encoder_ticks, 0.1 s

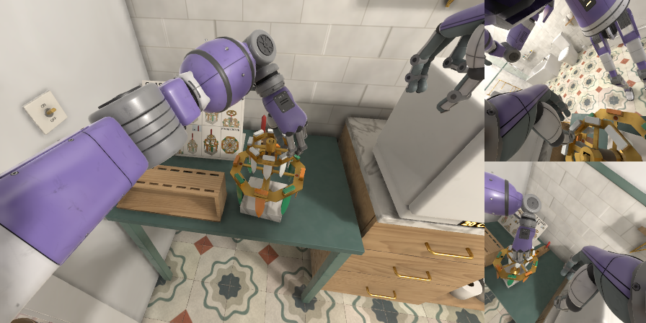R joints 89 53 -35 115 73 -103 33, 459 -221 1243, 0 0 -100, 97 25 0, 41, tips 15 19 124, 23 75 125, 7 75 126, -10 40 66. L joints 93 3 -64 37 102 -96 -111, 541 -37 1044, 14 -19 -97, 77 64 -2, 27, tips 15 -26 125, 24 -68 125, 6 -68 126, -10 -40 66. Torso joints 504. Base. Camera 123 11 1400, 70 10 -71, 14 -99 0
3059,2648,1655,3355,2876,875,2429,41,15,19,124,23,75,125,7,75,126,-10,40,66,3110,2077,1324,2471,3211,960,789,27,15,-26,125,24,-68,125,6,-68,126,-10,-40,66,504,0,0,2048

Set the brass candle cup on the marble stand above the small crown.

3059,2648,1654,3355,2876,875,2429,41,15,18,124,23,75,125,7,74,126,-10,40,66,3105,2124,1342,2549,3218,971,872,27,15,-26,125,24,-68,125,6,-68,126,-10,-41,65,503,0,0,2048
